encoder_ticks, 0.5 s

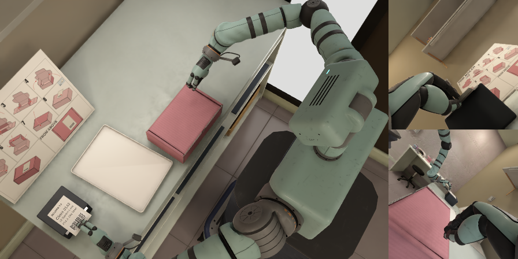R joints 57 60 -68 95 145 -41 -63, 472 -112 940, 6 39 -92, 12 91 39, 0, tips 13 34 104, 18 42 105, 3 41 105. L joints 49 72 -112 84 81 103 -44, 484 461 895, 91 2 -40, -40 -1 -91, 0, tips 13 -37 103, 18 -48 105, 4 -49 105. Torso joints 297. Base. Camera 101 462 2162, 21 -33 -92, -82 -57 2
2696,2731,1276,3125,3700,1579,1326,0,13,34,104,18,42,105,3,41,105,2605,2865,778,3009,2968,3223,1547,0,13,-37,103,18,-48,105,4,-49,105,297,0,0,2048

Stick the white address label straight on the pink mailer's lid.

2697,2732,1276,3126,3700,1579,1327,0,13,38,103,18,39,104,3,41,104,2638,2958,798,3125,2897,3298,1472,0,14,-46,100,17,-41,102,4,-45,104,297,0,0,2048
